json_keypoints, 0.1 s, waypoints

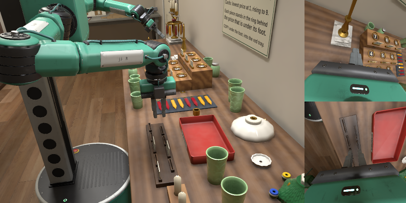R 402 -486 884, 1 1 -100, 100 -2 1, 18. L 562 355 945, 66 -26 -70, -8 -96 27, 0. Base. Camera 304 -1229 1313, 9 89 -46, 99 -14 -6
{"right": {"points": [400.5, -487.2, 1004.2, 382.8, -486.1, 884.0, 420.4, -486.9, 884.4]}, "left": {"points": [482.0, 385.8, 1029.7, 560.8, 345.5, 948.0, 562.4, 364.6, 942.6]}, "base": [0.0, 0.0, 0.000]}

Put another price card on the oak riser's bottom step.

{"right": {"points": [379.8, -588.8, 1004.2, 361.6, -587.3, 884.1, 399.2, -587.6, 884.3]}, "left": {"points": [482.6, 385.9, 1030.1, 560.8, 345.8, 947.8, 562.5, 365.4, 942.4]}, "base": [-0.3, 0.2, 0.000]}
